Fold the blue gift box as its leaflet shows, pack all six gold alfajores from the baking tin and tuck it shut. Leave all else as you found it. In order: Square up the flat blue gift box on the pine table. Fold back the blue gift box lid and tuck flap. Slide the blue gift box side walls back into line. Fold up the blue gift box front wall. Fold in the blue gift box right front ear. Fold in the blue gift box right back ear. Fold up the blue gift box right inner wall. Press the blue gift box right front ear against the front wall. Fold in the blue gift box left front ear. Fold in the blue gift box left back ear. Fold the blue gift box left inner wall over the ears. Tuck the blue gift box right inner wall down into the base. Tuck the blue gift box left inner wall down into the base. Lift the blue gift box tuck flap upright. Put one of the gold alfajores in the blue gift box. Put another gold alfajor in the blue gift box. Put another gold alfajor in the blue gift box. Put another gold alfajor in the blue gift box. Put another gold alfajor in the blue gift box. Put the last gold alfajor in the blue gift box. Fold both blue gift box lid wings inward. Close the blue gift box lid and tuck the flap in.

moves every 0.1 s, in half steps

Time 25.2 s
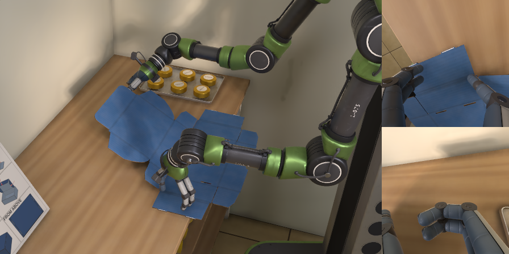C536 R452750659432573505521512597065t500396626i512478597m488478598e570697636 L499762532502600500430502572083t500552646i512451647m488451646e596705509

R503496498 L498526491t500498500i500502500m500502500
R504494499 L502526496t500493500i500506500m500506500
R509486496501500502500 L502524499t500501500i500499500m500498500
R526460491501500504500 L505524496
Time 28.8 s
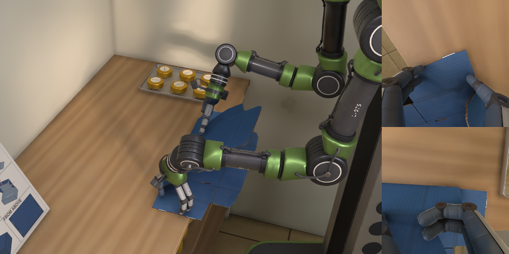C536 R523757630477596513516491598071t500391621i512478597m488478598e621705614 L498765531500600499430501572081t500550645i512453646m488450646e595705509

Lt500495501i500503501m500504501
R503512500t500512511 Lt500496501i500502501
Rt500513512 Lt500497501i500501501m500503501
Lt500498500
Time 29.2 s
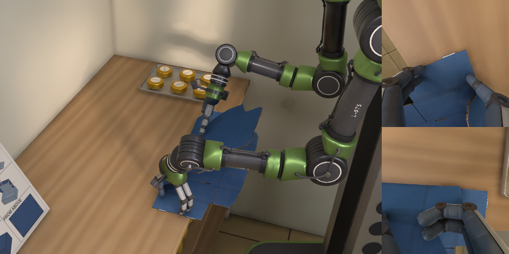C536 R523758630477596513516491598069t500392622i512478597m488478598e621705613 L498765531500600500430501571081t500550645i512453646m488450646e595705509

Rt500510510
Lm500502500
Rt500511510
R504512502512498496500t500513512 Lt500498501i500500501
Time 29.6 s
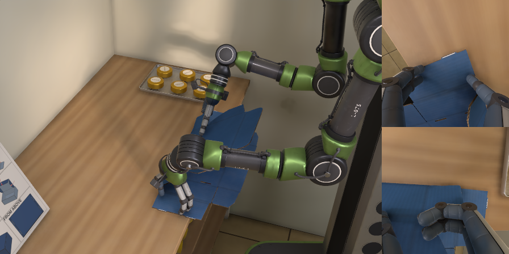C536 R523758630477596513516491598068t500393623i512478597m488478598e621705613 L498765531501600499430501571081t500550645i512453646m488450646e595705509

R506516501
R507518500t500512511 Lt500499501
R507522500512498496500t500513512
R510522500
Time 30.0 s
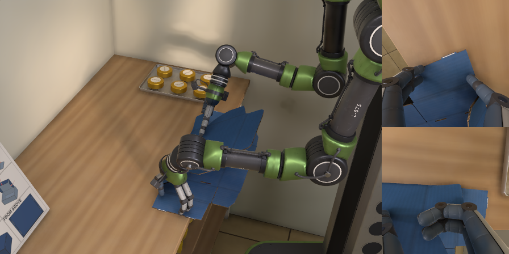C536 R524758630477596513517490598066t500395625i512478597m488478598e621705614 L498765531500600499430501571081t500550645i512453646m488450646e595705509

R510524500515496497500
R510524500
hold
hold
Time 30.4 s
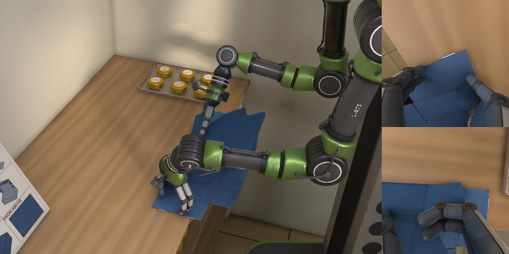C536 R524759630477596513517491598066t500395626i512478597m488478598e622705613 L498765531500600499430501571081t500550645i512453646m488450646e595705509

hold
hold
hold
hold
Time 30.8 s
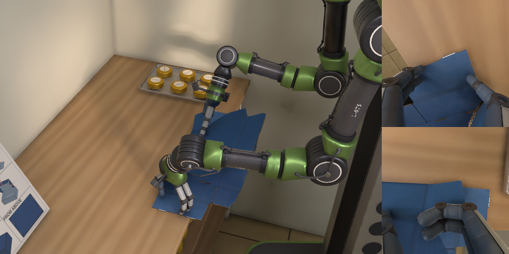C536 R524759630477596513517491598066t500395626i512478597m488478598e622705613 L498765531500600499430501571081t500550645i512453646m488450646e595705509

Rt500513511
Rt500514512
hold
Rt500515513
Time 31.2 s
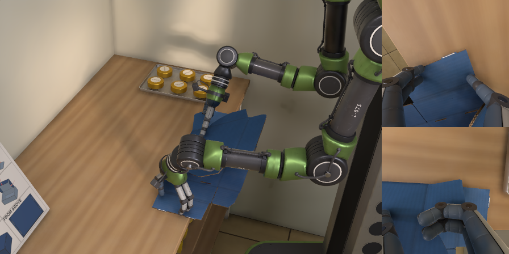C536 R524759630477596513517491598065t500396626i512478597m488478598e622705613 L498765531500600499430501571081t500550645i512453646m488450646e595705509

hold
hold
hold
Rt500513511
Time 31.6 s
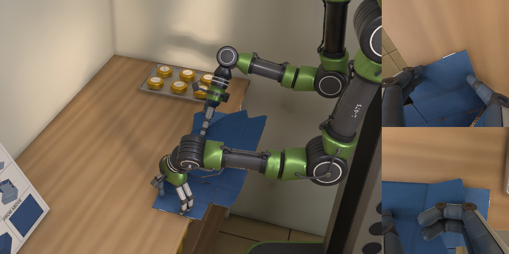C536 R524759629477596513517491598065t500397627i512478597m488478598e622705613 L498765531500600499430501571081t500550645i512453646m488450646e595705509

Rt500512510
hold
Rt500511509
hold
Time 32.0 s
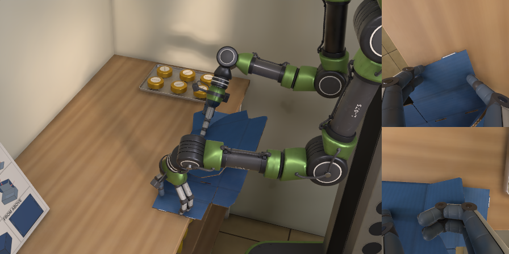C536 R524759630477596514517490598065t500396626i512478597m488478598e622705613 L498765531500600499430501571081t500550645i512453646m488450646e595705509

Rt500511509
Rt500512510
Rt500513511
Rt500514512
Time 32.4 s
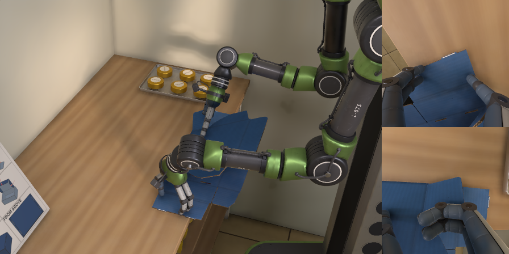C536 R525759630477596514517490598066t500395625i512478597m488478598e622705613 L498765531500600499430501571081t500550645i512453646m488450646e595705509

Rt500512511
Rt500511510
Rt500513511
hold
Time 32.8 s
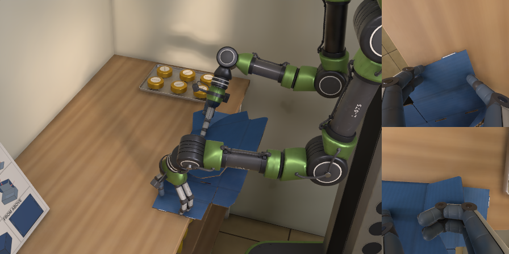C536 R525759630477596514516490598065t500396626i512478597m488478598e622705613 L498765531500600499430501571081t500550645i512453646m488450646e595705509

hold
Rt500513511
hold
Rt500514512
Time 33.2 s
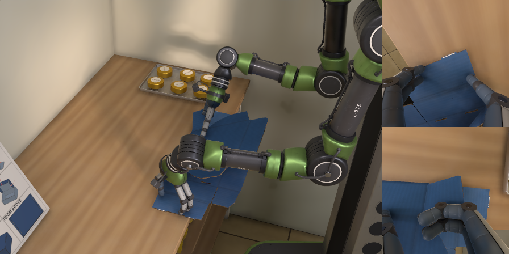C536 R525759630477596514516489598066t500395626i512478597m488478598e622705613 L498765531500600499430501571081t500550645i512453646m488450646e595705509

hold
Rt500515512
hold
Rt500512510
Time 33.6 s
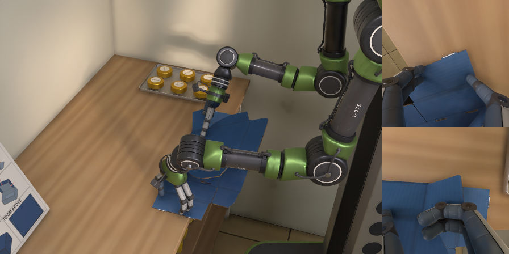C536 R525759630477596514516489598064t500397627i512478597m488478598e622705613 L498765531500600499430501571081t500550645i512453646m488450646e595705509

hold
Rt500511509
Rt500511509
Rt500510509
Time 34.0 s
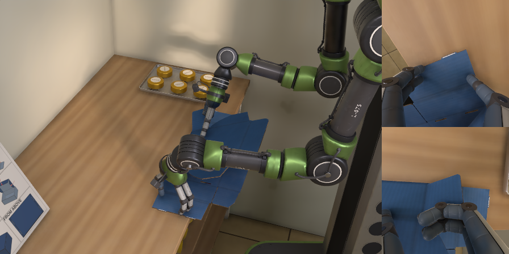C536 R525760630477596514516489598065t500396626i512478597m488478598e622705613 L498765531500600499430501571081t500550645i512453646m488450646e595705509

hold
Rt500510509
hold
hold
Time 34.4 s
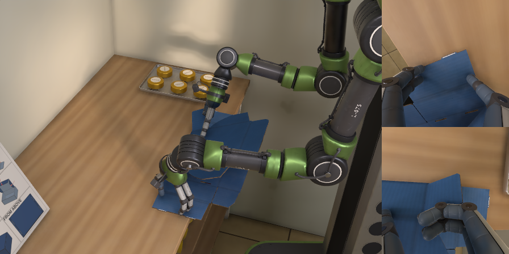C536 R525760630477596515516489598065t500396627i512478597m488478598e622705613 L498765531500600499430501571081t500550645i512453646m488450646e595705509

Rt500509508
hold
Rt500508507
hold
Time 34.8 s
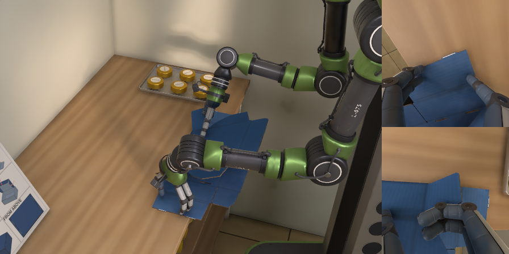C536 R524759630477596515516489598065t500396627i512478597m488478598e622705613 L498765531500600499430501572081t500550645i512453646m488450646e595705509

Ri500500501
Rt500508507i500500502
Rt500509508i500500503
hold
Rt500510509i500501504
Rt500511510i500502503
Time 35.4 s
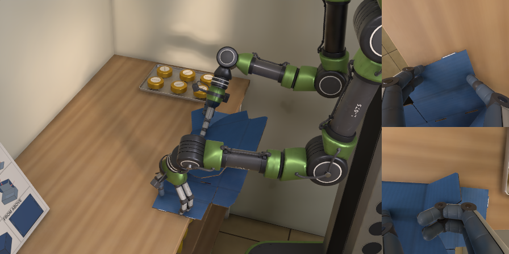C536 R524759630477596515517489598065t500396626i512478598m488478598e622705613 L498765531500600499430501572081t500550645i512453646m488450646e595705509

hold
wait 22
R502510503
R499504506509496496500
R496498505508496497500t500499500i500500499
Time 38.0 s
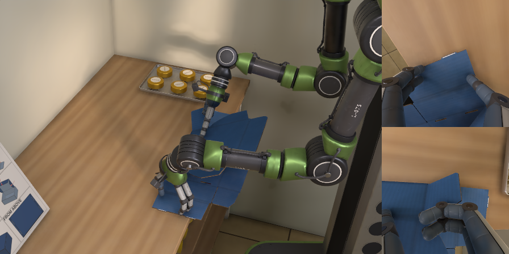C536 R524759630478596514516489598064t500397628i512479599m488478598e622705613 L498765531500600499430501572081t500550645i512453646m488450646e595705509

R495492506506496498500t500499499i500499497
R494486505504496499500t500497497i500499496
R494482502501498502500t500497497i500500498
R496486501500498500500
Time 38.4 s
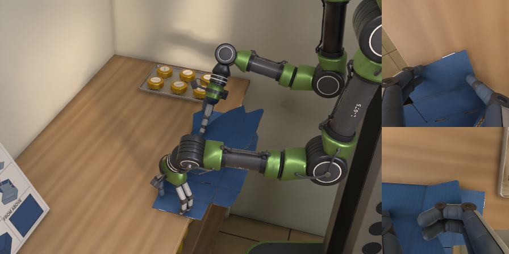C536 R523757631478596515515489598067t500394625i512478596m488478598e620705614 L498765531500600499430501572081t500549645i512452646m488450646e595705509

Rt500500499i500500501
Rt500502502
R499500498t500504504
R499500498500500500500t500507507 L499500498500500500500
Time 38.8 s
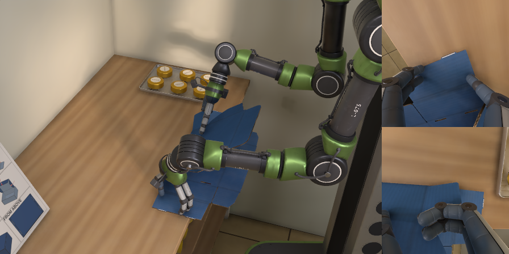C536 R523756631478596515515489598066t500395626i512478597m488478598e620705614 L498765531500600499430501572081t500549645i512453646m488451646e595705509

Rt500509509
Rt500511510
Rt500508506
Rt500499500
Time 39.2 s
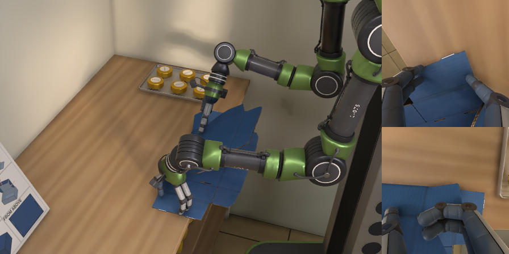C536 R523756631478596514515489598056t500405634i512478597m488478598e620705614 L497765531500600499430501571080t500549646i512452647m488452646e595705509

Rt500490491
Rt500485485 L504504499
R502502499 L506510501
L507516500
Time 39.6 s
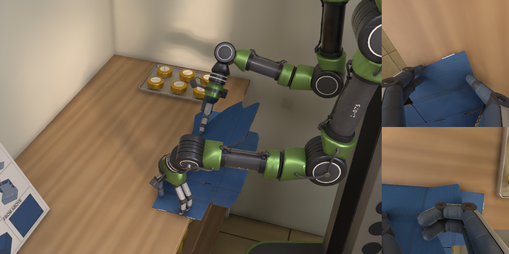C536 R523756631478596514515489598070t500391621i512478597m488478598e620705614 L498765531500600499430501572080t500549646i512452647m488452646e596705509

R500504500503498500500 L510522500499500498500
L512524499
Rt500504505
R499502498t500510510
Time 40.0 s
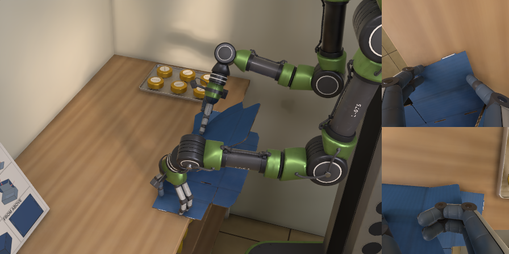C536 R523756631478596515515488598070t500391621i512478597m488478598e620705614 L498765531500600499430501572080t500550645i512453646m488452646e596705509

Rt500512512
Rt500512511 L510524500
Rt500510509
Rt500508507
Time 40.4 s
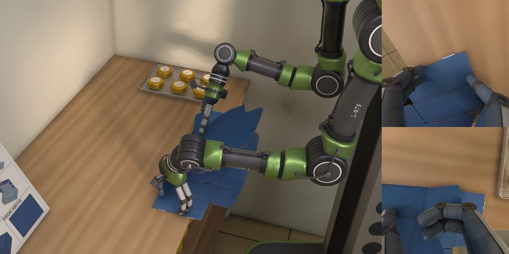C536 R523756631477596515515488598059t500402632i512478597m488478598e620705614 L498765531500600499430501572080t500549645i512452646m488452646e596705509

Rt500504503
R500500500t500504503i500504510m500504510
R504486495500498500500t500525511i500551547m500551547
R509466488498496501500t500533512i500559548m500559548
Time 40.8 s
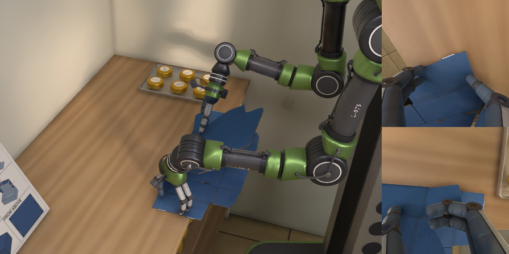C536 R523755630477596514514489598062t500415640i512494626m488494626e620705614 L498765531500600499430501572080t500549645i512452646m488452646e596705509

R515446484496494505500t500529509
R519434481496490508500t500518503i500531510
R519420486495488514500t500513501
R517408490494486519500t500513500m500504500
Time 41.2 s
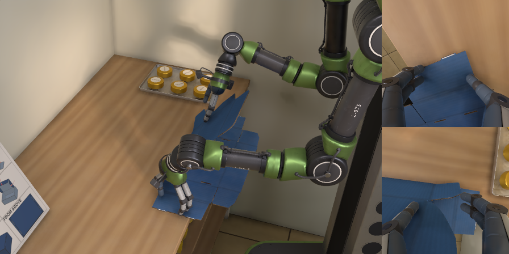C536 R526743628471595510509492599079t500441646i512537647m488537647e623704613 L498765531500600499430501572080t500549645i512452646m488452646e596705509

R514398495493486525500t500512500
R507390502491484532500t500511500
R494386509490486537500t500512500
R479388515489490543500t500501500i500499500m500499500
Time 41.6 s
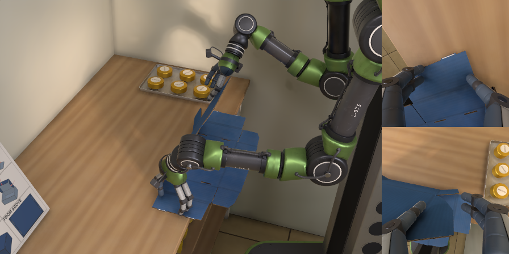C536 R526725628453588502502498600065t500455646i512538647m488538647e626704609 L498765531500600499430501572080t500549645i512452646m488452646e596705509

R459398523490494544500t500509499i500492499m500492499
R443412530489498543500t500501500i500501500m500501500
R426430537491504542500t500505500i500501500m500502500
R413448544491508539500t500503500
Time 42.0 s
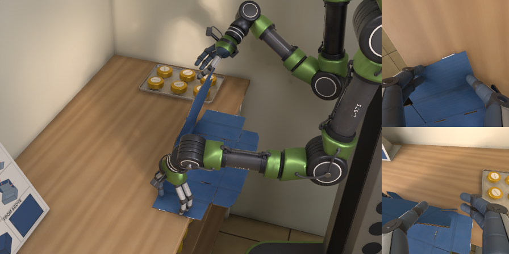C536 R516710633433574497501505600061t500459646i512537647m488537647e621705609 L498765531500600499430501572080t500549645i512452646m488452646e596705509

R418464553495510534500t500503500i500502500m500502500 L510514500
R432476563496510528500 L510500500
R464488569503504520500 L515478507497508500500
R499496570511496512500 L519452516494518505500
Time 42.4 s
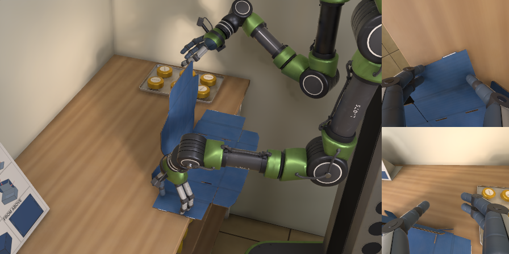C536 R505706644422563499504506600060t500461645i512538646m488538647e613706613 L499764532500600498432502573080t500549645i512453647m488452646e596705509

R529510553527488500500 L526444528489536516500i500499499
R541524529542484486500 L534458539487550522500i500499500
R547542503552482476500 L540478547486562528500
R549554482559482472500 L540488550487566532500
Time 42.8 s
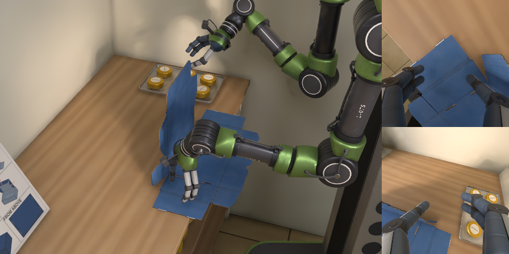C536 R511711649427567508494483598060t500461645i512538646m488538647e612706614 L504757538485599492456501590080t500549646i512452647m488452646e603706509

R551564465558484467500 L538494554489566533500
R556572454554484465500 L535498561491564532500
R561580445549488462500 L526502573494562529500
R565588440544490462500t500498500 L516506583495560526500
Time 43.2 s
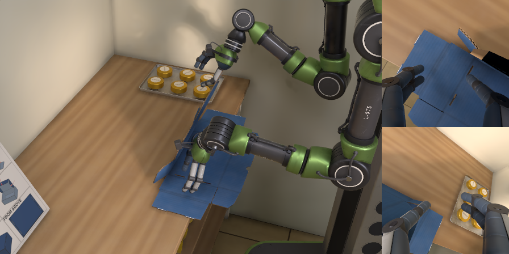C536 R521724641440576524479456587059t500462645i512538646m488538647e622704610 L509757549465594496492501600080t500549646i512452647m488452646e611706507

R568592434543492464500 L509510593497558522500
R573594434541494465500 L505512598497556522500
R559572449533496473500 L503514602498556521500
R536540471 L502514600500556520500
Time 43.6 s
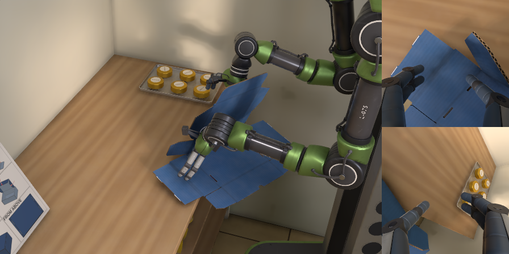C536 R532738631454579540467443575060t500461645i512538646m488538647e635702615 L509759566453588507525505597080t500549646i512452647m488452646e609706507

L501510576501542514500
L502508543502524509500
hold
Lt500501500
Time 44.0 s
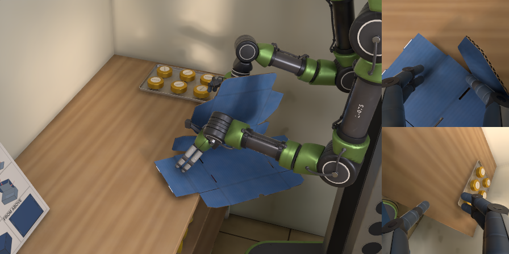C536 R533739631455579541466442574060t500461645i512538646m488538647e637701616 L509760574450585515538506592079t500548646i512452647m488452646e606706509

hold
hold
hold
hold
R500500500 L500500500
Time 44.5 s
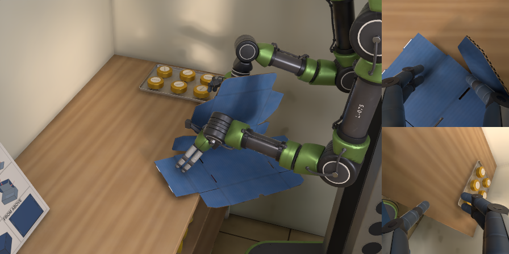C536 R533739631455579541466442574060t500461645i512538646m488538647e637701616 L509760574450585515538506592080t500549646i512452647m488452646e606706509

L500502500
R501500502
L501500502t500502500
hold
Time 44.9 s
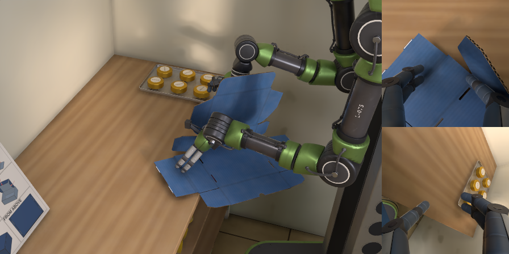C536 R533739631455579541466442574060t500461645i512538646m488538647e636701616 L509760574450586515538506592080t500549646i512452647m488452646e606706509

hold
R502500499
hold
Lt500501499
R499500498 L499500498 B499500499
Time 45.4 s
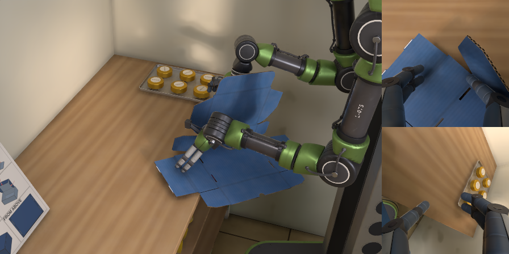C536 R533739631455579541466442574060t500461645i512538646m488538647e636701616 L509760574450586515538506592080t500549646i512452647m488452646e606706509

R493498498500498500500 L496500495 B498501497
R489498496 L492500493500498500500 B497502495
R485498493500496500500 L491498492t500501500 B496502493
R481500491500496500500 L487498490500496500500 B494502492
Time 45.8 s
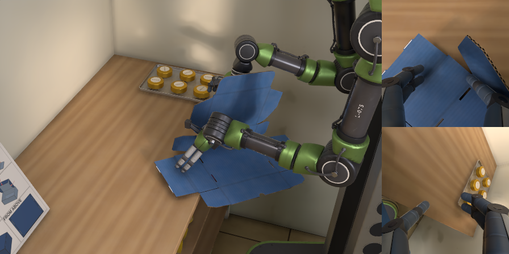C536 R533739631455579541467442575060t500461645i512538646m488538647e636702616 L509760574451586515539506592080t500549645i512452647m488452646e606706509

R476500491500494500500 L486498488500496500500m500500501 B493503491
R473500490 L482498486500494500500t500501501 B493504489
R469498488500494500500 L480500483500494500500 B493504488
R465498486500494500500 L477500482500492500500 B492504487
